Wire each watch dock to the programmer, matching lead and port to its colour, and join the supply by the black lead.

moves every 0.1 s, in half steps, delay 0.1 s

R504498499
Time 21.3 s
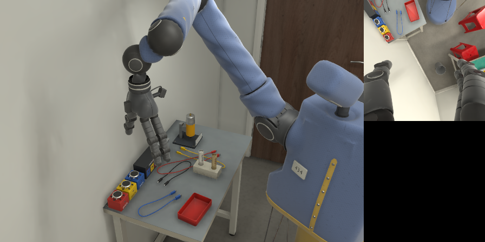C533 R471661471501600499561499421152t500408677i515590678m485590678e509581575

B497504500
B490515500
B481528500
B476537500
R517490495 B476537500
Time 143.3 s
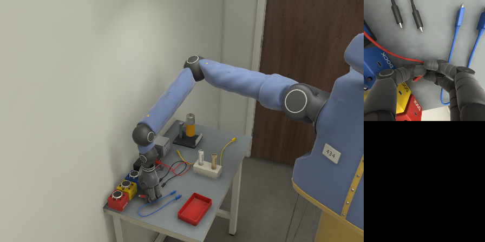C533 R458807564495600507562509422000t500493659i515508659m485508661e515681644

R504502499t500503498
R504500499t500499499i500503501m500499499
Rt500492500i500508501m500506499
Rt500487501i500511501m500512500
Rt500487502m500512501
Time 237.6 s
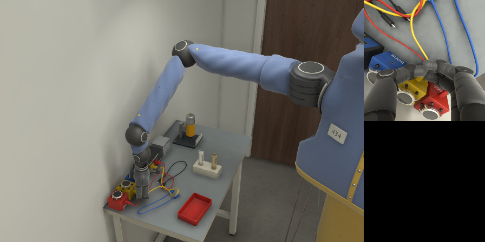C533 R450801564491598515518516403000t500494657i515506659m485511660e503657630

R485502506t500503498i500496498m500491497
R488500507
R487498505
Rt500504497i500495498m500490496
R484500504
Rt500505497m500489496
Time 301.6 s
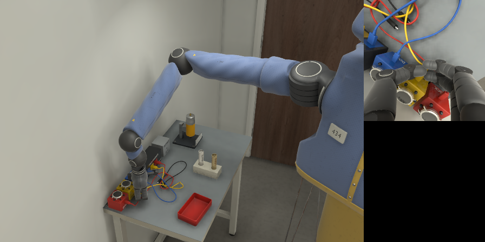C533 R450801563496597524517524404000t500494657i515505660m485510660e499664624

R486500508
R486498508
R485498506
Rt500505497i500495497m500489496
hold
Rt500506496i500494496m500488495
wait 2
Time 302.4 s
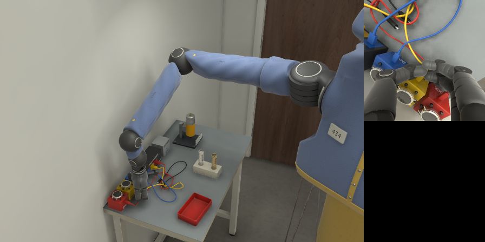C533 R450801563496597524517524404000t500494657i515504659m485510660e499664625

R490498502t500505496i500496497m500489495
R494498500t500497499i500504499m500497498
R497498499t500488503i500512501m500506500
R500498500t500485504i500515502m500510501
R502496499t500484504i500515502m500511501
R506496498t500488502i500508501m500506500
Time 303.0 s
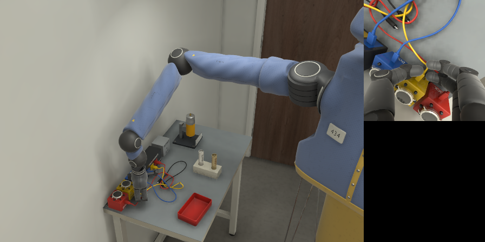C533 R449801563496597524516524404010t500483659i515516660m485516660e499664625

R509492496t500497499i500502500m500502500
R511486496t500501499
R511478496m500499500
R511472496t500502500
R514464499496504500500
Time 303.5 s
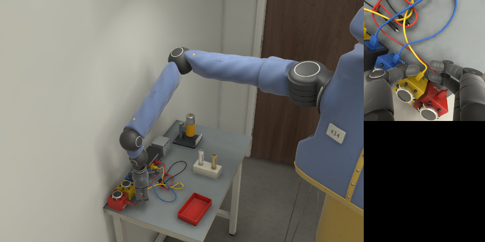C533 R451798562496597524516524404019t500478659i515520660m485520660e499663625

R518460502491508499500
R514472503493506498500
hold
hold
hold
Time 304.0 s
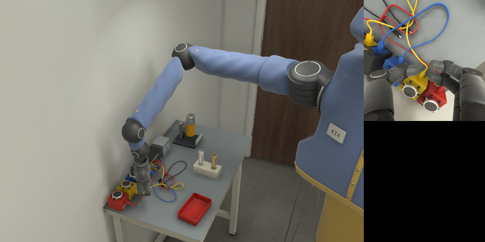C533 R454792562498598519513519403018t500479659i515520660m485519660e503660630

hold
R516484519496502501500
R532470539490504502500t500502499i500498499m500498499
R548460556487508501500t500499500i500499500m500500501
R554460567487508499500t500502499i500498499m500498499
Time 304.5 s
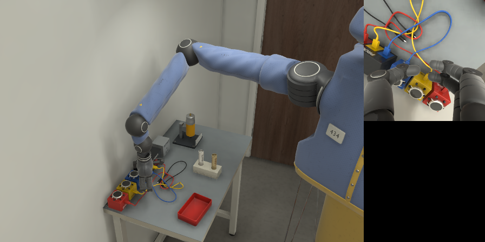C533 R458789568498599515510515402016t500480658i515519660m485519660e508658637

R557468574487510499500t500505498i500496499m500496499
R560478582487512499500t500501500i500500501m500499500
R561490584489512500500t500499501i500501501m500501501e596470570
R560498588491512499500e598474565
R558502589491512499500e591476552
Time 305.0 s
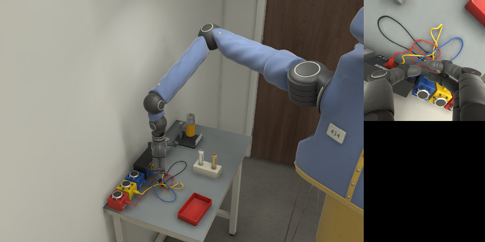C533 R473784589499600505500505400014t500481658i515518660m485517660e533648658

R558502589494514500500e589472547
R561504586496512500500e587476541
R561506584496510500500
R564518580498510501500
R561526573500508500500
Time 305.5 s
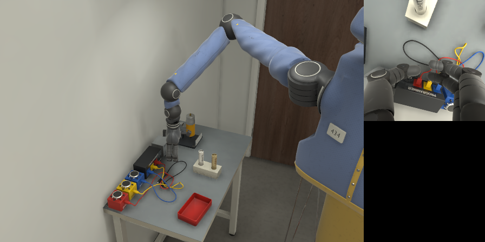C533 R488786613500600500489500401015t500480658i515518660m485518660e557641671

R553532559e537490511
R543534543500502500500e527500509
R531530531
R524524523500502500500
R513512512
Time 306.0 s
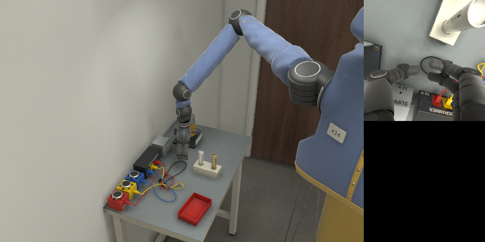C533 R500795626500600499486499401015t500480658i515519660m485518660e568638674

hold
R502496499
hold
R501498497501502502500
R499504496501512502500
R495510498500524500500
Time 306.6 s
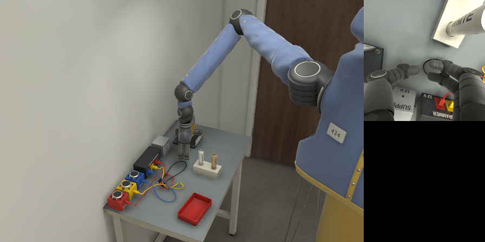C533 R501796627499600500483499401015t500480658i515519660m485518660e569637675

R491518499500532500500
R491526499502536499500e476524494
R496530500502532499500
R497530499500524500500
R501524497500516500500
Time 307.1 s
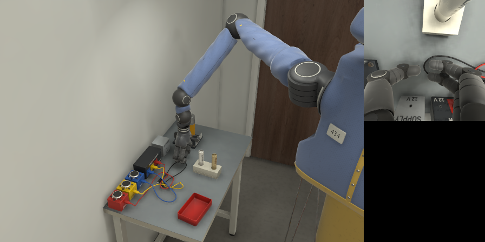C533 R499803628500600501456500410015t500480658i515519660m485518660e565642674

R501518497500508500500
R502514499500504500500
R502510499
hold
hold
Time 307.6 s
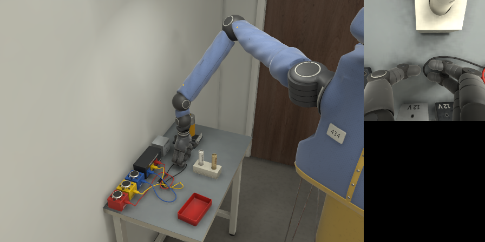C533 R499808627500600500450500413015t500480658i515518660m485518660e561643672

R504502499
Rm500501500
R502504499
Rt500499501
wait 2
Rt500504501i500496501m500496501
hold
Rt500504501i500496501m500496501
